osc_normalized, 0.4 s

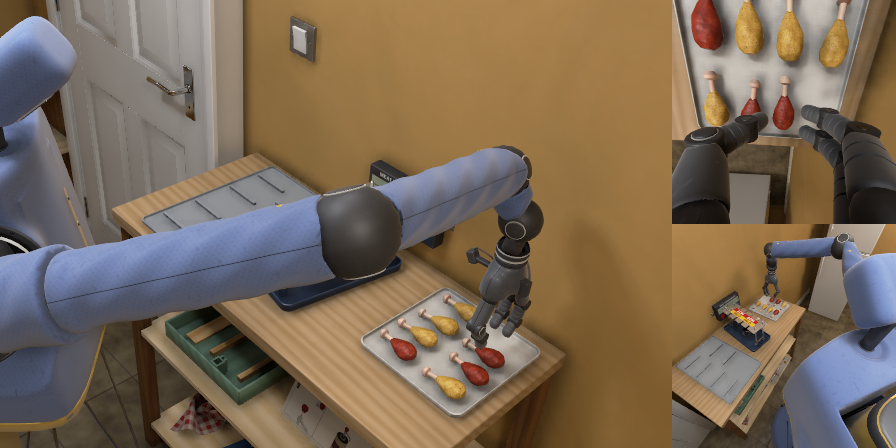R 916 -5 81, 0 1 -100, 76 65 1, 41, tips 0 -33 177, 15 31 178, -15 31 178. Base. Camera 500 -1097 1103, 8 81 -58, 100 -5 6

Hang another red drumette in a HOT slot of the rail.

[-0.008, 0.020, -0.110, -0.007, -0.007, 0.015, 0.45, 0.000, 0.000, 0.000, 0.000, 0.000, 0.000, 0.000, 0.000, 0.000, 0.000, 0.000, 0.000]
